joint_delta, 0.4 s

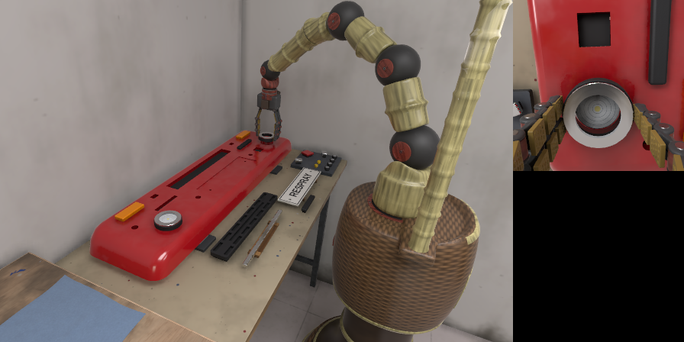R joints 30 28 25 72 0 54 -120, 619 -335 937, 1 -1 -100, 100 1 1, 76. Torso joints 192. Base. Camera 69 958 1471, 37 -81 -46, -90 -43 3

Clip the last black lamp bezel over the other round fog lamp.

R500505505501500490500491 B500500500
